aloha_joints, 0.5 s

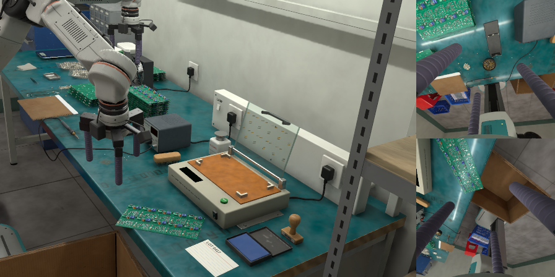R joints 149 21 -75 81 62 -98 -38, 341 -738 226, 9 17 -98, -27 -94 -19, 116. L joints 127 -10 49 39 7 -117 77, 691 -71 294, 0 0 -100, 0 -100 0, 116. Torso joints 567. Camera -51 -1662 748, 53 74 -41, 83 -56 7
[2.224, -0.177, 0.859, 0.674, 0.122, -2.044, 1.336, 1.00, 2.599, 0.362, -1.300, 1.415, 1.087, -1.710, -0.656, 1.00, 0.567]

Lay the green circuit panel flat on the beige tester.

[2.226, -0.178, 0.860, 0.671, 0.125, -2.049, 1.339, 1.00, 2.510, 0.451, -1.113, 1.377, 1.244, -1.656, -0.338, 1.00, 0.565]
